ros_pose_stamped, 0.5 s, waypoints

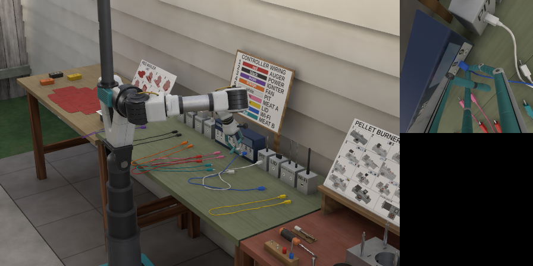R 621 -57 49, 41 3 -91, -91 -6 -41, 38, tips 0 54 154, 7 9 200, -7 9 200. Base. Camera -908 -2318 1330, 46 80 -40, 87 -50 0
pose: {position: {x: 0.6209, y: -0.0573, z: 0.0491}, orientation: {x: -0.715, y: 0.666, z: -0.145, w: 0.155}}
gripper: {position: 0.0376}
thumb: {thumb_x: 0.0000, thumb_y: 0.0536, thumb_z: 0.1545}
index: {index_x: 0.0069, index_y: 0.0087, index_z: 0.1997}
middle: {middle_x: -0.0066, middle_y: 0.0087, middle_z: 0.1996}
base: {forward: 0.0000, left: 0.0000, turn_left: 0.000}

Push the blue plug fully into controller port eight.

pose: {position: {x: 0.6227, y: -0.0574, z: 0.0479}, orientation: {x: -0.714, y: 0.666, z: -0.149, w: 0.160}}
gripper: {position: 0.0493}
thumb: {thumb_x: 0.0000, thumb_y: 0.0532, thumb_z: 0.1546}
index: {index_x: -0.0080, index_y: -0.0176, index_z: 0.1879}
middle: {middle_x: 0.0076, middle_y: -0.0187, middle_z: 0.1879}
base: {forward: 0.0001, left: 0.0000, turn_left: 0.000}
